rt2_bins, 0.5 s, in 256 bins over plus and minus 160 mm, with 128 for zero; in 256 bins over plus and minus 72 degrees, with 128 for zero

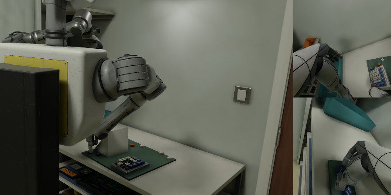R 555 159 23, 0 0 -100, 85 52 0, 12, tips 16 30 122, 18 70 124, 7 47 80, -11 44 71. L 591 160 493, 0 0 -100, -100 0 0, 104, tips 9 10 133, 25 -112 135, 6 -113 135, -11 -113 131. Base. Camera -667 -537 621, 93 30 -20, 32 -94 7

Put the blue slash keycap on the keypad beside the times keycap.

0 128 128 127 128 128 128 251 129 133 128 129 123 129 128 128 130 128 128 129 128 128 128 128 128 128 0 128 128 128 128 128 128 128 128 128 128 128 128 128 128 128
